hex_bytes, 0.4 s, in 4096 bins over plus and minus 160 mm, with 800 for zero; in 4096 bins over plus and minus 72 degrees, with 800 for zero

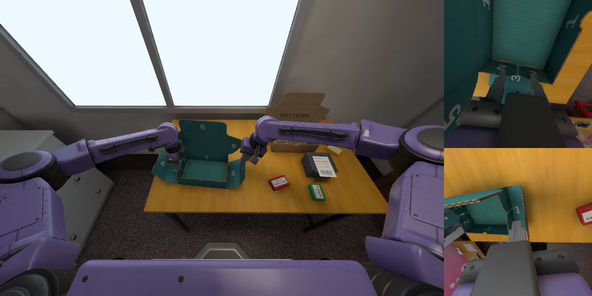R 95 551 368, -29 96 4, 95 29 -9, 0. L -207 616 392, 0 100 2, -10 2 -100, 50. Base. Head 0 52. Camera 1456, 0 79 62, 100 0 0

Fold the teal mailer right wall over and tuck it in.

7FCA05B908BE7F97FAFEA80080080080080080072E800800800800800
